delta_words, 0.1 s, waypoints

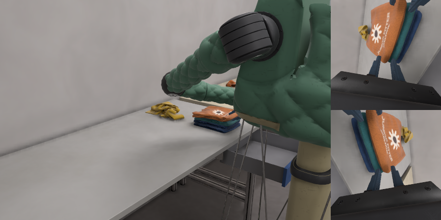R 459 567 1751, -69 56 47, -42 -83 37, 29. L 378 567 1648, -61 56 56, 46 83 -32, 28. Base. Camera 1473, 0 31 95, 100 0 0

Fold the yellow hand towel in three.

R right 1 up 5 near 1 tipnear 2 tipright 1 L up 5 near 1 tipnear 1 tipright 2 B500500500
